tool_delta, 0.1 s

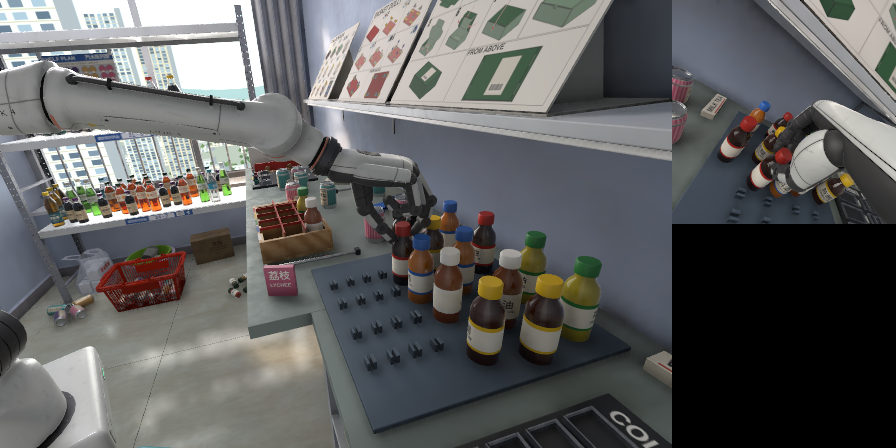R 105 256 561, 30 95 3, 95 -30 10, 22, tips 21 42 177, 34 83 178, 9 86 178, -14 57 93, -30 55 84. Base. Camera 1219, -3 39 92, 100 8 0

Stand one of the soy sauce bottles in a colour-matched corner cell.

R500501497500500500484t501509498i500497498m500496498r500500497l501501497
